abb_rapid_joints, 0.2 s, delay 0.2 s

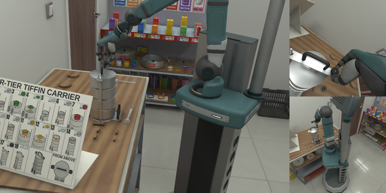R joints 69 -3 127 19 2, 237 -410 1149, 2 1 -100, 33 -94 0, 10, tips 13 28 124, 15 64 125, 7 44 69. Torso joints 701. Base. Camera 1176 459 1620, -74 -51 -45, -59 80 6
MoveAbsJ [68.7,-3.4,127.4,18.9,2.4], vmax, fine, tool0;
g_MoveTo 10.3;
Set_thumb [12.5,28.4,124.2];
Set_index [15.4,63.5,125.2];
Set_middle [6.7,44.0,68.8];
Set_torso [700.6];
Set_base [0.0,0.0,0.0];

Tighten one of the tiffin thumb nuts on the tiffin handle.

MoveAbsJ [71.2,-7.5,138.3,3.0,42.7], vmax, fine, tool0;
g_MoveTo 0.0;
Set_thumb [15.7,37.6,121.7];
Set_index [16.8,55.1,122.8];
Set_middle [6.7,44.0,65.4];
